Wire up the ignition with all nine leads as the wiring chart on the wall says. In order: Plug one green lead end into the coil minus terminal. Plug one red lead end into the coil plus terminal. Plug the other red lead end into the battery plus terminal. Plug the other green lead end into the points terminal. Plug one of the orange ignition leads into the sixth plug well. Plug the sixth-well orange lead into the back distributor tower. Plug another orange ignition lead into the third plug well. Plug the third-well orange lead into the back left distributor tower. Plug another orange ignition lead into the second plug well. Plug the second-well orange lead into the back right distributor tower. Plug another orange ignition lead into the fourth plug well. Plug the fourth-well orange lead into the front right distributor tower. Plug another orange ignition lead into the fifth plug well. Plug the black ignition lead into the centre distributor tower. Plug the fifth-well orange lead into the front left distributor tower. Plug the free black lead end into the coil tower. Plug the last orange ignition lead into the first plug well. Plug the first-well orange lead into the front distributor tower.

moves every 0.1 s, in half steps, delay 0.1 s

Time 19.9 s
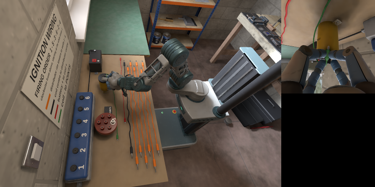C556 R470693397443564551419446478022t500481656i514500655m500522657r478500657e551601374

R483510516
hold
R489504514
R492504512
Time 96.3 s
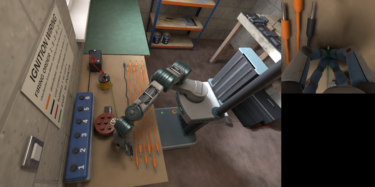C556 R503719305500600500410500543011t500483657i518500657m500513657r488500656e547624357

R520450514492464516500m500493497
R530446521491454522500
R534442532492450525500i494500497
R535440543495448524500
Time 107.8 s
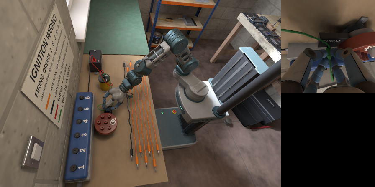C556 R473700352440570462478439424009t500485660i520500662m500513659r489500658e559606402

R500508500m500492496
Rm500490494
Rm500488494
Rm500488494
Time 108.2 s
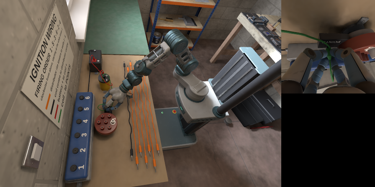C556 R473701352440570462478439424008t500485660i520500662m500512658r489500658e559606402

hold
R500508500501500498500
R498512499
R498516499
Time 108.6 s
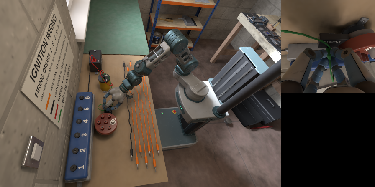C556 R473701352440570462478439424008t500485660i520500662m500512658r489500658e559606402

R500520500501500498500
R500522500
R500526500e491516496
R500526500e495514497
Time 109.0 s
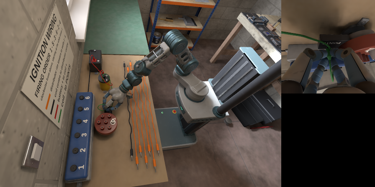C556 R473702352440570461478439424008t500485660i519500662m500512658r489500658e558607402

hold
Rm500495498
Rm500493497
Rm500490496
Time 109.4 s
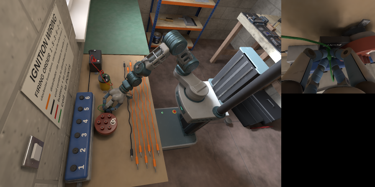C556 R473703352440570462478439424008t500485660i520500662m500513659r489500658e558608402

Rt500499497i495500495m500503498r495500499
R500508500t500487497i507500494m500516498r485500499
R500502500t500485497i508500494m500518498
R500494500t500486498i509500495m500513499
Rt500489500i504500500m500503500r495500500
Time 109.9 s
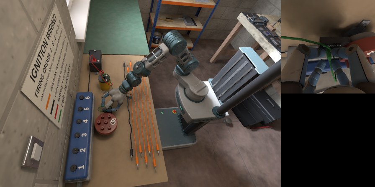C556 R473703352441571462477440424035t500474655i526500655m500528657r476500657e558608402

Rt500492501i500500502
R504500502m500498501
R519482511t500495503
R535462519501502498500t500497503
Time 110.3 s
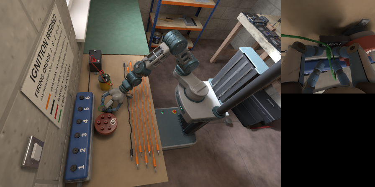C556 R474701353441571462477440423040t500468656i526500657m500527658r474500657e560606403

R551438514494512488500t500502502
R561424498490524475500t500506501
R569420471487532467500
R575420445486538464500t500504500
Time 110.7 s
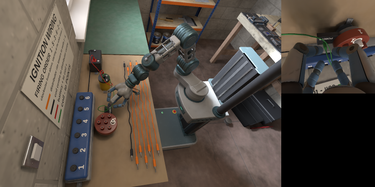C556 R486687353446577466458440432036t500472658i526500657m500527658r474500657e573597407

R575428427486542464500
R574438416487544463500
R574454407489546463500
R573466400491548464500
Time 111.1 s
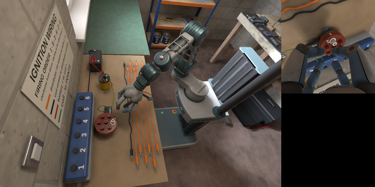C556 R502675337457586473427449455034t500474658i526500657m500527658r474500657e578593402

R568484395492550465500
R562502394494550466500
R555522395495550469500e470526410
R549536397497552470500
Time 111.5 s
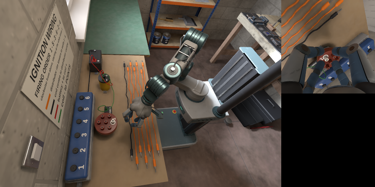C556 R515674316471594481406468488034t500474658i526500657m500527658r474500657e573596386

R543554401499552471500
R533570403502552472500
R525584410503554475500
R519592418502554477500
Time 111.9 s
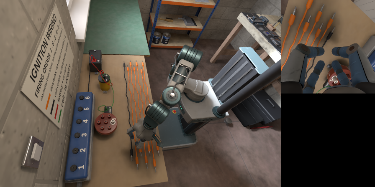C556 R523688296485598492404487524034t500474658i526500657m500527658r474500657e566605363

R511594430504552478500
R505592443505548480500
R501572461505540485500
R500548478503530488500
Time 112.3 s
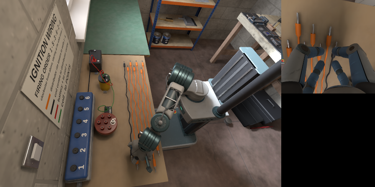C556 R525706284497600499417498555034t500474658i526500657m500527658r474500657e558617345

R499522493501516494500
R498508499501506498500
hold
hold
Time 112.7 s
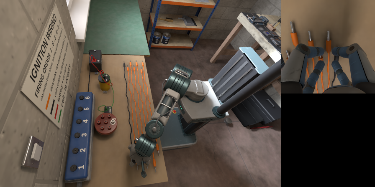C556 R525709283500600501421500561034t500474658i526500657m500527658r474500657e557620343

hold
R502516486497498501500
R504534473e497528479
R503540475e497530479
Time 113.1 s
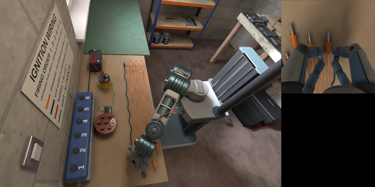C556 R525712281500600500421500561034t500474658i526500657m500527658r474500657e556622341

R501532489e497522488
R501526498
R500520500
R502514501
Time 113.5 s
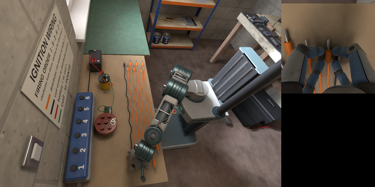C556 R526718279500600500421500561034t500474658i526500657m500527658r474500657e556626339

hold
hold
R500502500
hold
R497502510
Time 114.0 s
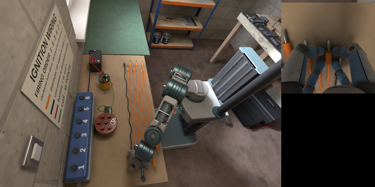C556 R526719279500600500421500561034t500474658i526500657m500527658r474500657e556626339

R497500525
R496502531
R497504521t500499499
hold
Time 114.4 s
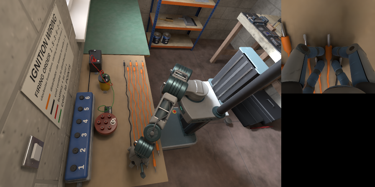C556 R525719283500600499421500561033t500474657i526500657m500526657r474500657e556624342

R499504502m500501500
hold
Rt500500501
Rr499500501
Rt500504501i495500500m500496501r504500501
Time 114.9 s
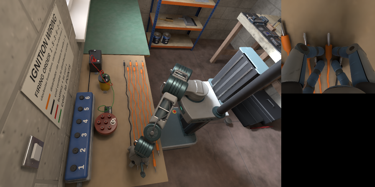C556 R525719283500600499420500561033t500473657i526500657m500525657r474500657e556624342

Rt500505500
Rt500505500i495500500m500495500r505500500
Rt500506500i495500500m500494500r506500500
Rt500500499i500500499m500494500r505500500
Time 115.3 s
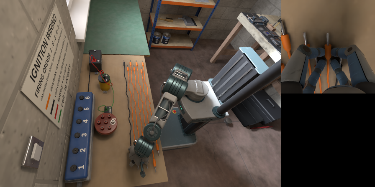C556 R525719284500600500420500561024t500478658i522500658m500520658r479500658e556624342

Rm500495500r505500500
Rm500494500r506500500
Rm500495500r505500500
Rt500499500m500494499r506500499
